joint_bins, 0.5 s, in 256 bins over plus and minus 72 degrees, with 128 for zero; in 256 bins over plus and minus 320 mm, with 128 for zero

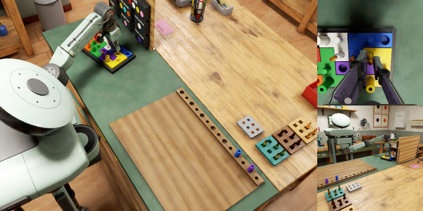R joints -92 100 70 71 -94 -100 0, 602 504 983, 19 6 -98, 31 -95 1, 12. Torso joints 593. Base. Camera 163 -593 2079, 33 49 -81, 86 -50 4

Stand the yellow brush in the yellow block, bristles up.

127 127 128 130 129 129 127 14 128 128 128 128
